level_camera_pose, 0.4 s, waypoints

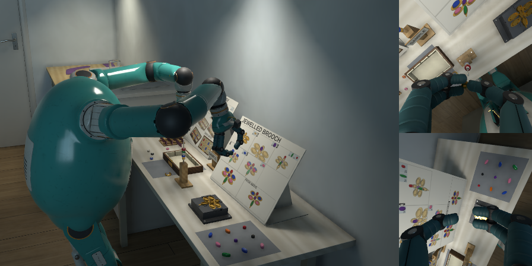R 123 577 1409, 33 94 6, -70 29 -65, 22, tips 0 -20 130, 12 19 131, -12 19 130. L -56 625 1713, 0 100 0, -29 0 -96, 2, tips 0 11 129, 12 -6 130, -12 -10 131. Base. Camera 846, 1 34 94, 100 -2 0
R531644602533594506430529435022t500500500i500500500m500500500 L486656678500600500471500404002t500500500i500500500m500500500 B500500500

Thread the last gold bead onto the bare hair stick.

Ri500499500 L487657677496600508471506404000t500499500i500499500m500504498
